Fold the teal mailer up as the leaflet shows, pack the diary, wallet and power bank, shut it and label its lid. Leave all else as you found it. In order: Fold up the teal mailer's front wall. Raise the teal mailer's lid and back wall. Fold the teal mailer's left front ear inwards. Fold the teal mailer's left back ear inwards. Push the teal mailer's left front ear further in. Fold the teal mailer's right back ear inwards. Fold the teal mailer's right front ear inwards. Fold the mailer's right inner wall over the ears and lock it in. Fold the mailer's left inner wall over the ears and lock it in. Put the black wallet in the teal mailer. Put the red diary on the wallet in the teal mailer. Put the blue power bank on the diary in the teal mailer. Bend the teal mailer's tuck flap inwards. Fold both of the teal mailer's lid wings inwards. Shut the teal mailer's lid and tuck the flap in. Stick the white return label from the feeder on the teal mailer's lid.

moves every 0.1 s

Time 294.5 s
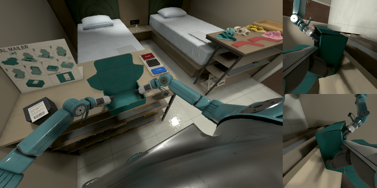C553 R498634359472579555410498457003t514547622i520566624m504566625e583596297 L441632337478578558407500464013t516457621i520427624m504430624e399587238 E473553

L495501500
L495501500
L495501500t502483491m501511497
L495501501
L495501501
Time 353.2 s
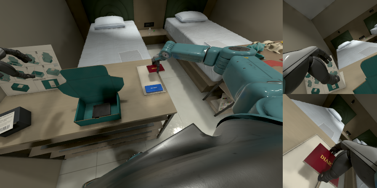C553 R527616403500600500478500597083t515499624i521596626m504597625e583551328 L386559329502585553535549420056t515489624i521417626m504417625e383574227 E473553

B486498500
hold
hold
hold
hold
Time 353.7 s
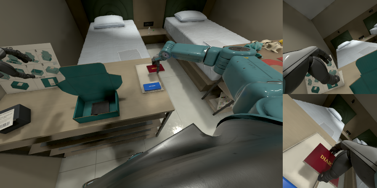C553 R527616402500600500478500597083t515499624i521596626m504597625e583551327 L386560329502585553535549420056t515489624i521417626m504417625e383574226 E473553

hold
hold
R495498486
R490495470
R486492458
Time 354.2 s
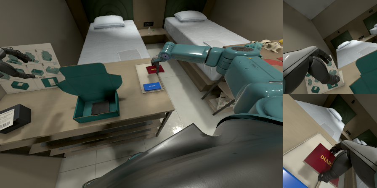C553 R525615397500600500478500597083t515499624i521596626m504597625e586551326 L386559329502585553535549420056t515489624i521417626m504417625e383574226 E473553

R484492452500501500500
R482492449
R482492448
R483492448
R483492448e498498501
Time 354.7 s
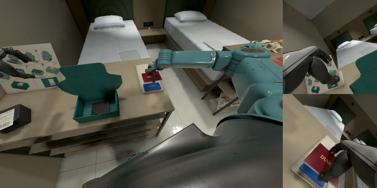C553 R517611373500600501479499598083t515499624i521596626m504597625e591551324 L386559329502585553535549420056t515489624i521417626m504417625e383574226 E473553

R482492448499501500500
R481492449
R478493450
R474494453
R467495458
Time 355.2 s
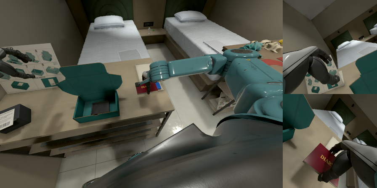C553 R507607347499600501480499598083t515499624i521596626m504597625e584553327 L386560329502585553535549420056t515489624i521417626m504417625e383574226 E473553

R459497465e449510515
R453498473e441509513
R450499479e439509508
R448500484e440508503
R447500487e441505499
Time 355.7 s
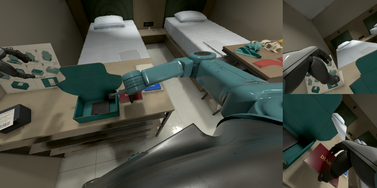C553 R484606331500600500480500598083t515499624i521596626m504597625e555558332 L386560329502585553535549420056t515489624i521417626m504417625e383574226 E473553

R446500490e444503495
R445499492e446501491
R445499493e448499487
R446500493e450498484
R446500494
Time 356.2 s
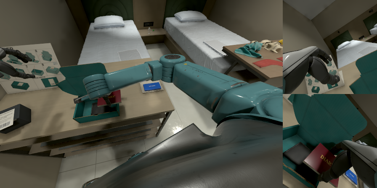C553 R452606326500600500480500598083t515499624i521596626m504597625e526559327 L386559329502585553535549420056t515489624i521417626m504417625e383574226 E473553

R448500495
R456499496
R468499497
R483500498
R494500500
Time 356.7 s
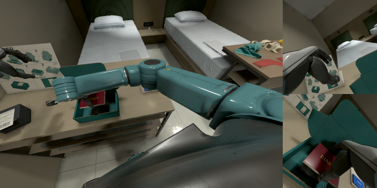C553 R433606323500600500480500598083t515499624i521596626m504597625e509558318 L386560329502585553535549420056t515489624i521417626m504417625e383574226 E473553

hold
hold
hold
R500513502
R500526504
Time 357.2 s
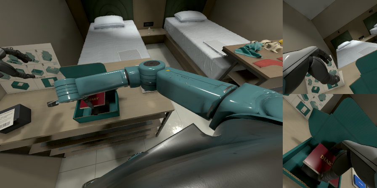C553 R432609324500600500480500598083t515499624i521596626m504597625e509559317 L386559329502585553535549420056t515489624i521417626m504417625e383574226 E473553

R500533504e500512495
R499531504e499510495
R499530503
R499528502
R500522501
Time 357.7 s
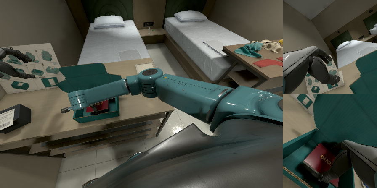C553 R432624326500600500480500598083t515499624i521596626m504597625e509565314 L386560329502585553535549420056t515489624i521417626m504417625e383574226 E473553

R500515501
R500510501
R500508500
R500508500
R500507500
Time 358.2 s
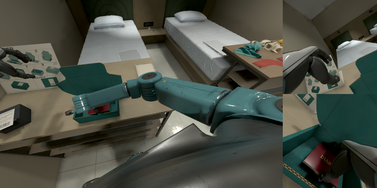C553 R432631326500600500480500598083t515499624i521596626m504597625e509568312 L386560329502585553535549420056t515489624i521417626m504417625e383574226 E473553

R500504500
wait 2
Rt501511501i499493501m500497500
Rt500499500i500499500m500499500
Ri500501500m500501500
Rt500499500i500501500m500502500
Rt500499500i500502500m500503500
Rt500498500i500503500m500503500
Rt500494500i500503500m500504500
Rt501496500i500503500
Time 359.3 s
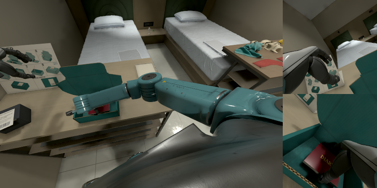C553 R432631326500600500480500598091t514495624i521600625m504601625e509569312 L386560329502585553535549420056t515489624i521417626m504417625e383574226 E473553

Rm500501500
hold
hold
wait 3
R500498500
R500494500
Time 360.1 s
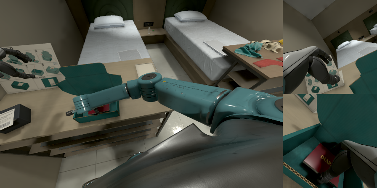C553 R432631326500600500480500598096t515491624i521603625m504603625e509569312 L386560329502585553535549420056t515489624i521417626m504417625e383574226 E473553

R500490500
R500489500
R500492501
R500496500
hold
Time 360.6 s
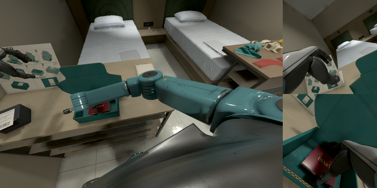C553 R432627326500600500480500598096t515491624i521603625m504603625e509567313 L386560329502585553535549420056t515489624i521417626m504417625e383574226 E473553

R500500500
hold
R500498500t500504500i500497500m500496500
R500485498t500506500i500495500m500494500e499491505
R501470496t500506500i500495500m500494500e500484508
R503457494t499504500i500495500m500495500e501480510
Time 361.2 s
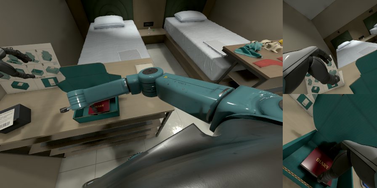C553 R432622325500600500480500598087t516496624i521598625m504598625e509564315 L386559329502585553535549420056t515489624i521417626m504417625e383574226 E473553

R507453494t500505501i500498501m500498501e503480511
R523466498t500512501i500494501m500496501e517487518
R540482503t500501500i500499500m500499500
R551493506t500497499i500500499
R554498506
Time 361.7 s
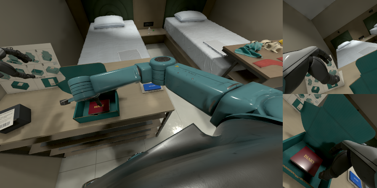C553 R447605325499600501479499598076t515503625i521593626m504594625e521559325 L386560329502585553535549420056t515489624i521417626m504417625e383574226 E473553

R554501506t500497500e548502518
R554502507e549500515
R554502509e551499511
R553503511e553498507
R550504517e554496504
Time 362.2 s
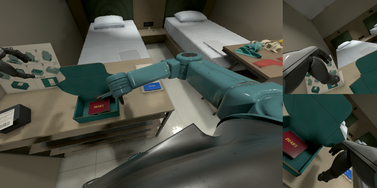C553 R472606328499600500479499598080t515499625i521594625m504594625e548559332 L386559329502585553535549420056t515489624i521417626m504417625e383574226 E473553

R547506524e554494500
R542507532e552494496
R538508536e548492493
R536509539e543490492
R535509540
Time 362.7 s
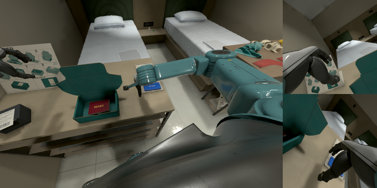C553 R495609343500600500479500598080t515500625i521594625m504594625e575555330 L386560329502585553535549420056t515489624i521417626m504417625e383574226 E473553

R534509541
R534510541
R534509540
R533509538
R528507532
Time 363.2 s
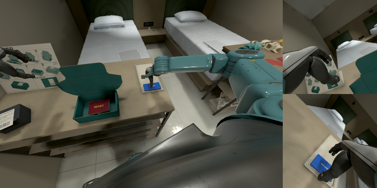C553 R515614367500600500479500598080t515500625i521594625m504594625e590552324 L386559329502585553535549420056t515489624i521417626m504417625e383574226 E473553

R521505524
R511503513
hold
R500500500
hold
hold
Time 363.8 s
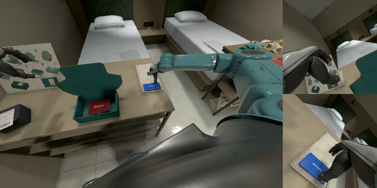C553 R520616373500600500479500598080t515500625i521594625m504594625e593552323 L386559329502585553535549420056t515489624i521417626m504417625e383574226 E473553

R500511501e496501502
R499523502500501500500
R499528502
R500527502500502500500
R500521501
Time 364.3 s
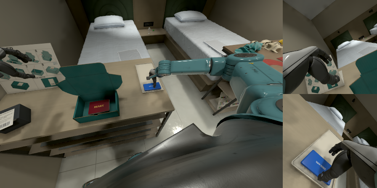C553 R520626374500600500481500598080t515500625i521594625m504594625e590555323 L386559329502585553535549420056t515489624i521417626m504417625e383574226 E473553

R500516501
R499512501
R500511501
R500510500
R500509500
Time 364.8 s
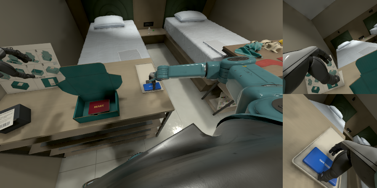C553 R520633374500600500482500598080t515500625i521594625m504594625e588559323 L386559329502585553535549420056t515489624i521417626m504417625e383574226 E473553

R500506502
R499503504
R499502506t500502500
R499502506
R499501506t501505500
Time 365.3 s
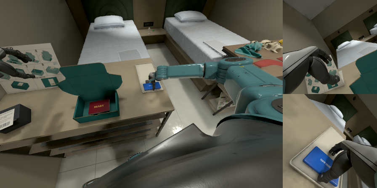C553 R520634376500600499482500598082t515497624i521594625m504594625e587559324 L386559329502585553535549420056t515489624i521417626m504417625e383574226 E473553

R499500505
R500501504t500502500
R500503502
hold
Rt500499500
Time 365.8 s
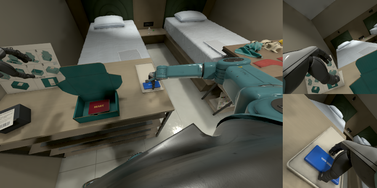C553 R519635378500600500482500598078t515501624i521594625m504594625e586560324 L386559329502585553535549420056t515489624i521417626m504417625e383574226 E473553

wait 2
R500500499t500507500i500494500m500494500
R500500498t500513500i500489500m500489500
R501500497t500513500i500488500m500488500
R501500497t500501500i500498500m500497500
R500500497t500506500i500498500m500501500
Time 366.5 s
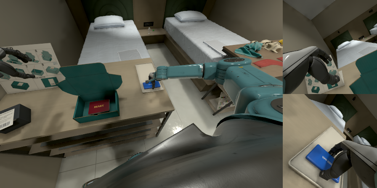C553 R520635377500600500482500598063t515507624i521585625m504585625e586560324 L386559329502585553535549420056t515489624i521417626m504417625e383574226 E473553

R500500497t500515499i500493500m500498499
R501500498t501521499i499489500m500495500
R501500498t501518499
Rt501520498i499485499m500491499
hold
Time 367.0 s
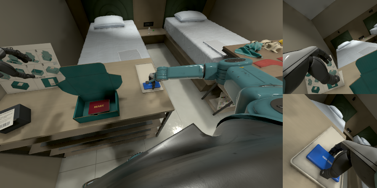C553 R520635376500600500482500598061t515511624i521586626m504587626e587560323 L386559329502585553535549420056t515489624i521417626m504417625e383574226 E473553

hold
Ri500485499
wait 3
R500494500
R500488500
R500482500e503489502
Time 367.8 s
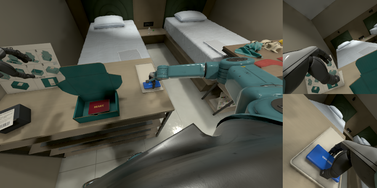C553 R520632376500600500482500598061t515510625i521585626m504586625e588559323 L386559329502585553535549420056t515489624i521417626m504417625e383574226 E473553

R500478500
R499472500
R500468500
R500470500
R500476500
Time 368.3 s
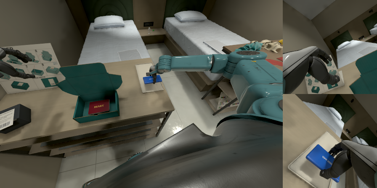C553 R520618376500600500482500598061t515510625i521585626m504586625e590553324 L386559329502585553535549420056t515489624i521417626m504417625e383574226 E473553

R500486500
hold
hold
hold
R495496487
R489492472
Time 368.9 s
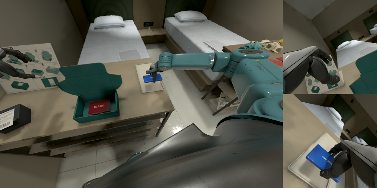C553 R519615374500600500482500598061t515510625i521585626m504586625e591551323 L386560329502585553535549420056t515489624i521417626m504417625e383574226 E473553

R484488460500499500500
R483487455
R482486452e491498505
R480486452500499500500
R476487454
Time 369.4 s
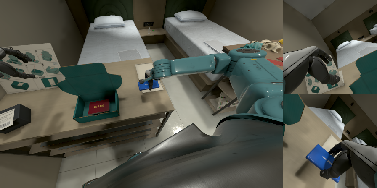C553 R510609351500600501481499598061t515510625i521585626m504586625e588552325 L386559329502585553535549420056t515489624i521417626m504417625e383574226 E473553

R470490458
R463493464
R457496470e447510514
R453498476e443508511
R450498481e442507507
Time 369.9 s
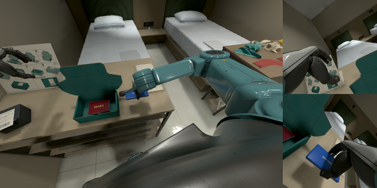C553 R490606333500600501480499598061t515510625i521585626m504586625e565557332 L386560329502585553535549420056t515489624i521417626m504417625e383574226 E473553

R449499485499499500500e443507502
R448499489e445505498
R447499493e447502494
R447499495e449500491
R447499495e450499487
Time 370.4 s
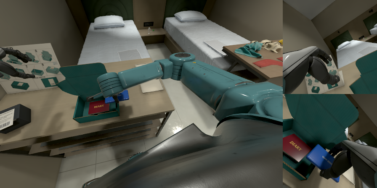C553 R463606327500600499480501598061t515510625i521585626m504586625e536559330 L386559329502585553535549420056t515489624i521417626m504417625e383574226 E473553

R447500495e452498484
R447500495e453496481
R450500496e456496479
R458499497e464496480
R469499498e474496484
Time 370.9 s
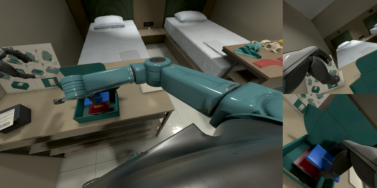C553 R439606325501600499480501598061t515510625i521585626m504586625e513557320 L386560329502585553535549420056t515489624i521417626m504417625e383574226 E473553

R483499500
hold
hold
hold
hold
